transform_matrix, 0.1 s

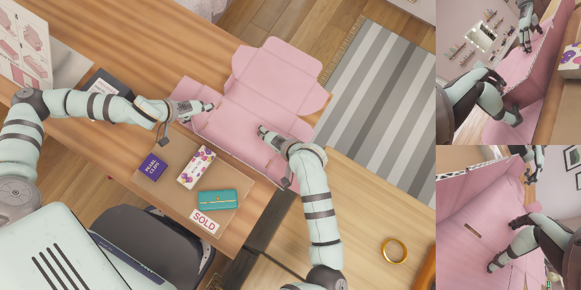R 546 -142 12, 26 -2 -97, 18 98 3, 81, tips 12 -10 103, 17 88 104, 3 90 105. L 497 85 36, 23 -16 -96, -78 55 -28, 31, tips 13 -9 91, 13 -69 92, 5 -37 63. Base. Camera 227 -119 976, 23 11 -97, 53 -85 2
right matrix: -0.949 0.175 0.261 0.546 0.176 0.984 -0.022 -0.142 -0.261 0.025 -0.965 0.012; gripper: 0.081; thumb: 0.012 -0.010 0.103; index: 0.017 0.088 0.104; middle: 0.003 0.090 0.105
left matrix: -0.575 -0.784 0.232 0.497 -0.818 0.554 -0.155 0.085 -0.007 -0.279 -0.960 0.036; gripper: 0.031; thumb: 0.013 -0.009 0.091; index: 0.013 -0.069 0.092; middle: 0.005 -0.037 0.063
base: 0.000 0.000 0.000

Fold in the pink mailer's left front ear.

right matrix: -0.952 0.173 0.252 0.546 0.170 0.985 -0.031 -0.143 -0.254 0.014 -0.967 -0.003; gripper: 0.072; thumb: 0.020 0.009 0.107; index: 0.021 0.073 0.107
left matrix: -0.576 -0.803 0.155 0.516 -0.818 0.567 -0.102 0.061 -0.006 -0.185 -0.983 0.035; middle: 0.005 -0.036 0.062
